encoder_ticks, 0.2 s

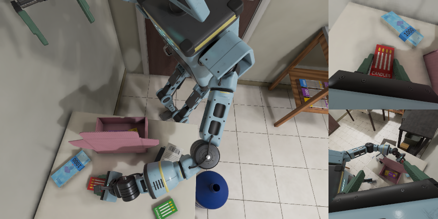R joints 143 -3 -48 39 -70 102 -33, 494 72 599, -8 70 -71, 99 13 1, 110. L joints 79 42 -60 63 -86 41 -41, 695 296 18, 55 -49 -68, -66 -75 0, 55. Torso joints 424. Base. Camera 512 504 921, -26 -36 -90, -84 55 2
3670,2013,1504,2491,1253,3205,1670,110,2946,2525,1365,2764,1070,2520,1587,55,424,0,0,2048

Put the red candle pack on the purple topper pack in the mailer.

3670,2014,1504,2491,1253,3205,1670,110,2945,2525,1366,2764,1072,2519,1585,54,424,0,0,2048
